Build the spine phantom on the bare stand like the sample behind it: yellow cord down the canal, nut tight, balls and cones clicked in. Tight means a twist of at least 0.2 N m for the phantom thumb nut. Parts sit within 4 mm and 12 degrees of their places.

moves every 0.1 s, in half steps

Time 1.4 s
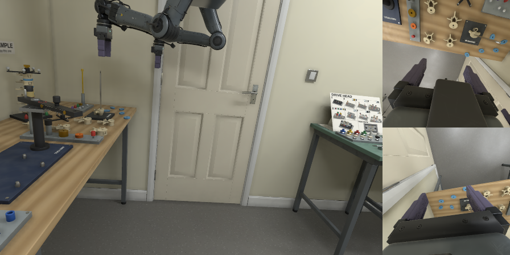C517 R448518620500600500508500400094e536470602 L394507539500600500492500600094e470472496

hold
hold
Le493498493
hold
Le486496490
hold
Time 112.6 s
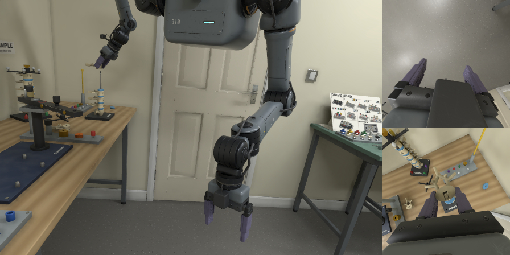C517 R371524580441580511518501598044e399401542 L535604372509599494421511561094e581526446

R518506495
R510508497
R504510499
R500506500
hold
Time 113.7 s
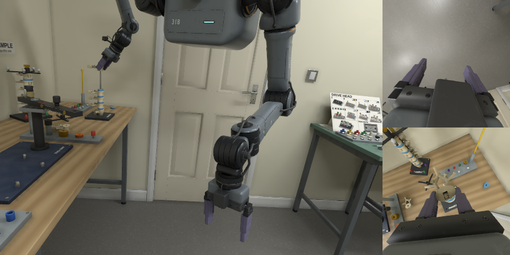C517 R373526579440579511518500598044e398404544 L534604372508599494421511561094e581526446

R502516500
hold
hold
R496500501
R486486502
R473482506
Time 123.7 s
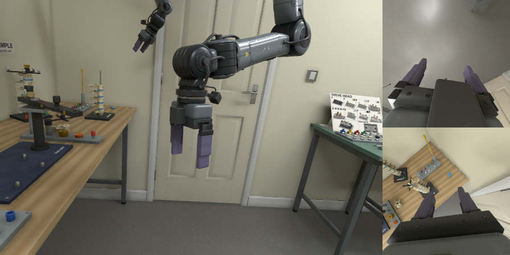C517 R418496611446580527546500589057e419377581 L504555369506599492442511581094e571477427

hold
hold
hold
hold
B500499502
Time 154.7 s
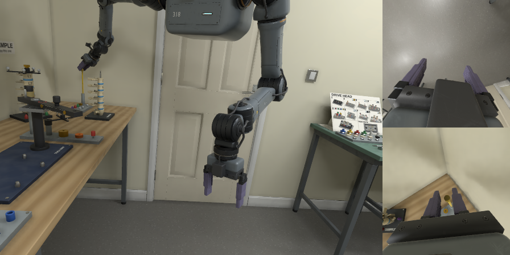C517 R319534635431567526536500593029e386432569 L534595392509599494421511560094e580517467

hold
hold
hold
hold
hold
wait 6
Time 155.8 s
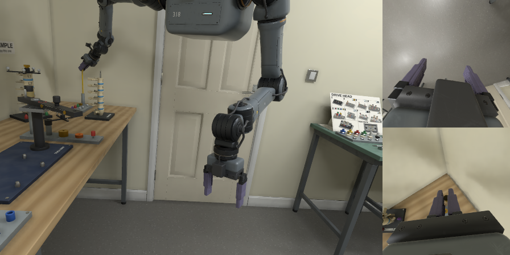C517 R319535635431567526536500593013e386432569 L534595392509599494421511560094e580517467

R500474500
R500444500
R500420502
R500408500
R505402495500498500500
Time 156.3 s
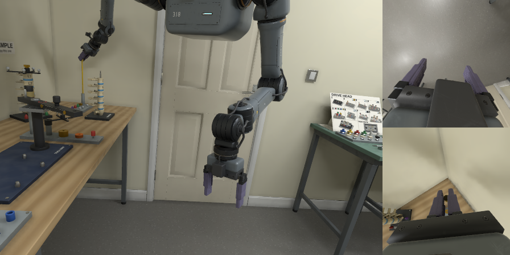C517 R319516635431567526536500593013e388418568 L534595392509599494421511560094e580517467

R512404486500496500500
R529420461500490500500e526416482
R546438439500486500500
R554444427500484500500
R556446427498484500500
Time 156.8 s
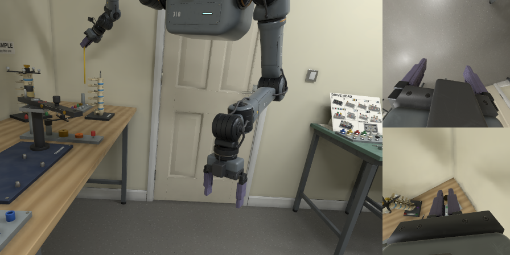C517 R330496621428567519526499597013e395395562 L534595392509599494421511560094e580517467

R554448429498484500500
R549454436500484498500
R539462450500488498500
R529474463498490500500
R515486482
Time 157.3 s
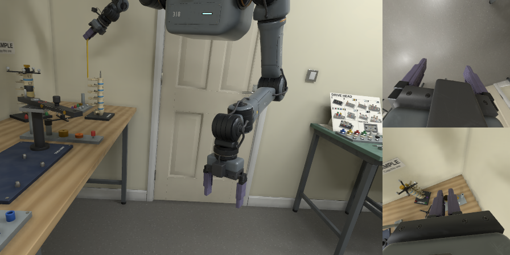C517 R341486607426567511515500599013e401381554 L534595392509599494421511560094e580517467

R505496495
hold
hold
hold
R500490500e498492498 L500492500e500490500
R500476500e498476498 L500476500e500476500
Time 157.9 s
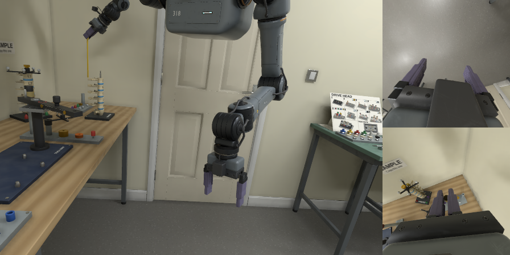C517 R341484607426567510514500599013e401380553 L534593392509599494421511560094e580516467

R498460500e500462498 L500460500e500462500
R498450500e501454496 L500450500e500458502
R500450500e501454496 L500450500e500458502
R500458500e502458498 L500456500e500460500
R500460502e500460500 L500460500e500460500
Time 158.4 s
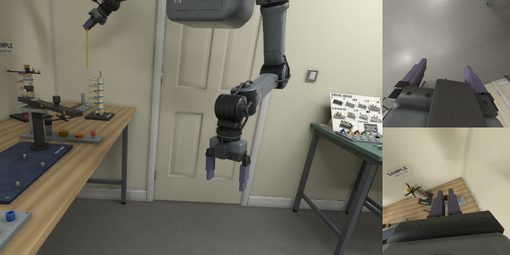C517 R341471607426567510514500599013e402369553 L534580392509599494421511560094e580505467

R500462500e500460500 L500462500e500460500
R500466500e498464502 L500468500e500460498
R500480500e497474505 L500482500e499468496
hold
hold
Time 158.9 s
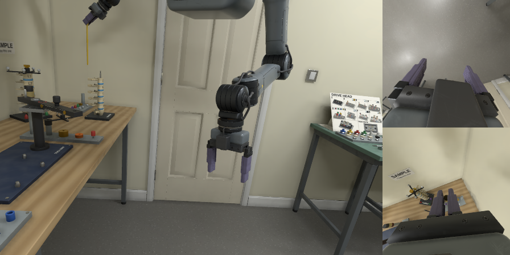C517 R341466607427567510514500599013e401361553 L534575392509599494421511560094e580497467

hold
R500498500
hold
R507504491500498500500
R521510475500494500500
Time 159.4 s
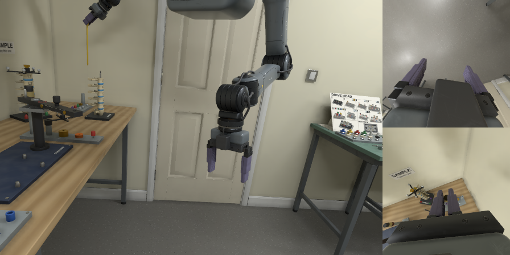C517 R342466605426567510513500599013e401361553 L534575392509599494421511560094e580497467

R534516457500492500500
R544520445500488500500
R550524438500486500500
R551526434500484500500
R551526434500484498500
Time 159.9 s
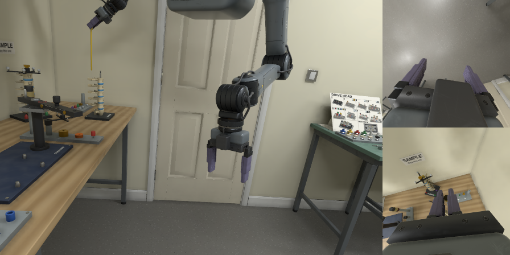C517 R355472589426567501501500600013e403360554 L534575392509599494421511560094e580497467

R546524441498486498500
R537520452498488500500
R531514461500492500500
R521508475500494500500
hold
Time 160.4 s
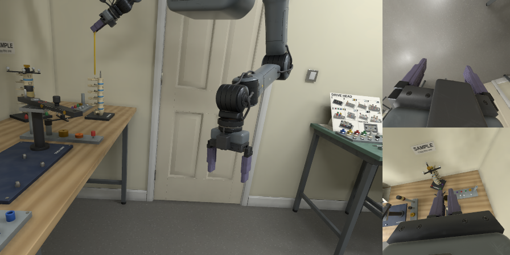C517 R363476578426567495493500600013e403362557 L534575392509599494421511560094e580497467

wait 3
R500500500
hold
hold
R500504500500500498500
R500510500
R500526500500500498500
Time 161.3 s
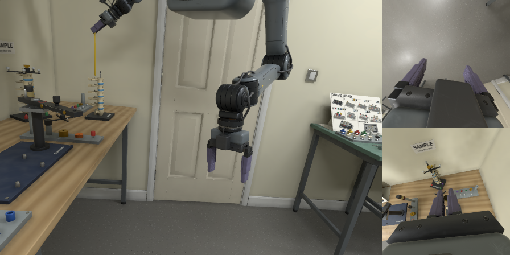C517 R363478578427568494493500600013e403362557 L534575392509599494421511560094e580497467

R500546500
R500562500
R500572500
R500586500
R502600500
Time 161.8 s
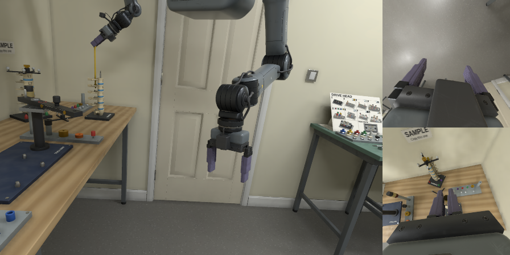C517 R363498578427568494492501600013e397378567 L534575392509599494421511560094e580497467

R502608500
R502606500
R500592500
R500576500
R500560500
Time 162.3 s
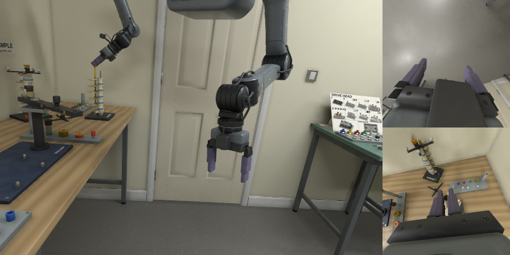C517 R363523578427568494492501600013e388406571 L534575392509599494421511560094e580497467

R500546500e482556487
R500538500502500500500e486544486
R502536500504500499500e493536493
R499532496504502499500e495526497
R497528494504502497513
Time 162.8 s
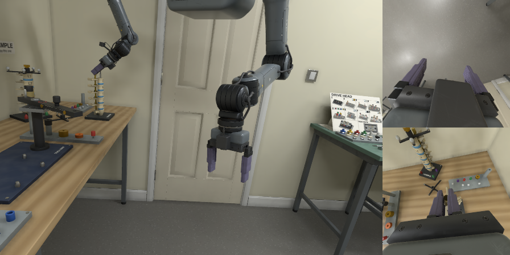C517 R363533578427568496493498600013e385418568 L534575392509599494421511560094e580497467

R499518496504500497500
hold
hold
hold
hold
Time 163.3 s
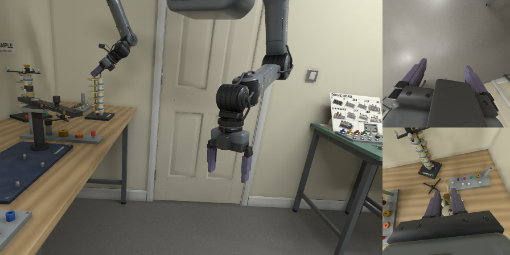C517 R363535577428569496493498600026e385419568 L534575392509599494421511560094e580497467

hold
hold
hold
R519480503498500502500
R535460505496500503500
R534444499496504501500
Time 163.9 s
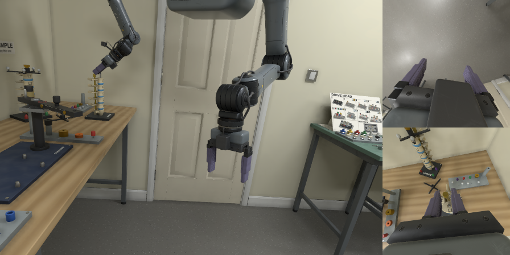C517 R367531578427568496493498600026e385418569 L534575392509599494421511560094e580497467

R516438486496508501513
R473462468496512501500
R436500453498514498500
R421528447500516498500
R424546451500516498500
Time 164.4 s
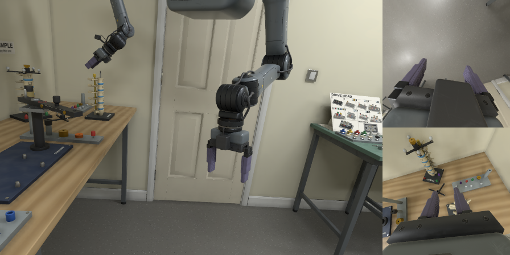C517 R358526569427569503505500600039e387405569 L534575392509599494421511560094e580497467

R429558454500514498500
R433562455500514498500
R439568458502514498500
R444574462502514498500
R451582467500516498500
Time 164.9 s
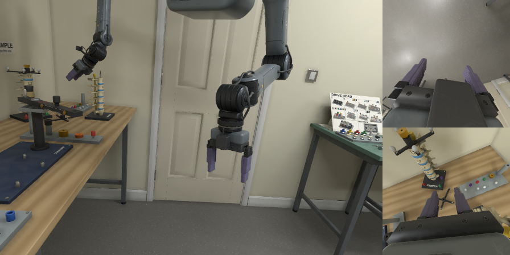C517 R339544557429569513518500598039e384418566 L534575392509599494421511560094e580497467

R457588472500516498500
R466594475502514498500
R475598481502514498500
R484596488500514498500
R491590493500512498500
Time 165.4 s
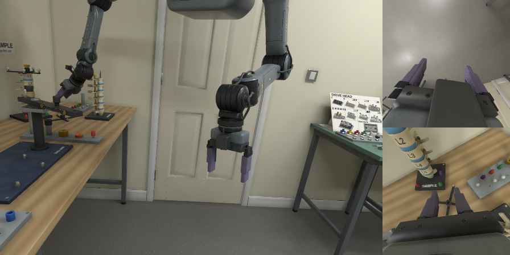C517 R330569551432570522532501595039e381443555 L534575392509599494421511560094e580497467

R498572498500508498500
R500552500502504498500
R500528502
hold
hold
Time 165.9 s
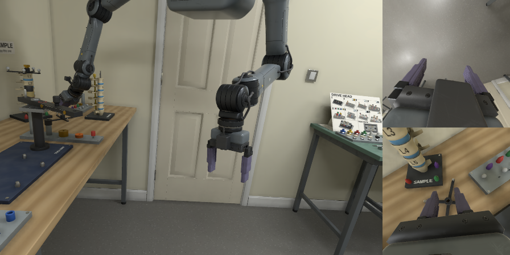C517 R329581551434571525535500594039e384454550 L534575392509599494421511560094e580497467

hold
hold
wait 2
R500520498e504518483
R502540498e510538474
R503544495498502500500
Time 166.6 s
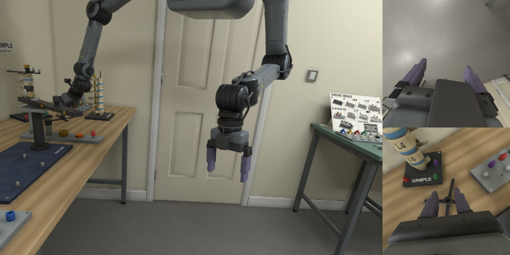C517 R329585550434571525535500594039e385458547 L534575392509599494421511560094e580497467

R502536500
R498526500
R500520500
R502512500
hold
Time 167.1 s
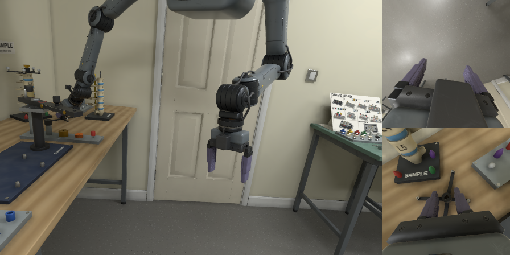C517 R330592550434571525536500593039e388466543 L534575392509599494421511560094e580497467

hold
R498500500500500500461
hold
hold
hold
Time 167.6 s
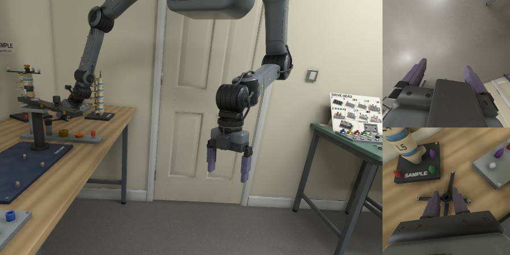C517 R330593550434571525536500593025e388466543 L534575392509599494421511560094e580497467

hold
hold
hold
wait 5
R506474499
R514446496
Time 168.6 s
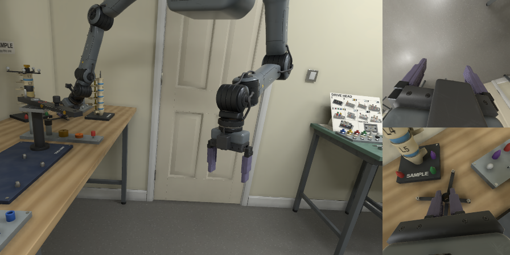C517 R331589550434571525536500593020e387463545 L534575392509599494421511560094e580497467

R523424495
R535414491500502500500
R543410492
R545408491500504500500
R546406495
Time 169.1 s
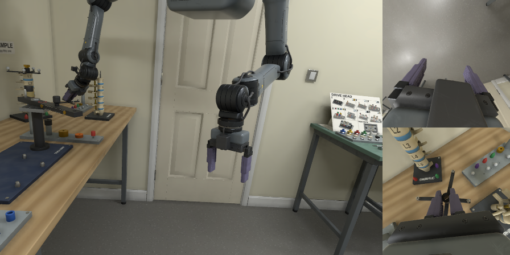C517 R341565548435571527538500592020e381441556 L534575392509599494421511560094e580497467

R546408499500502500500
R547410505500502500500
R548410509500504500500
R549410517
R550412525500502500500
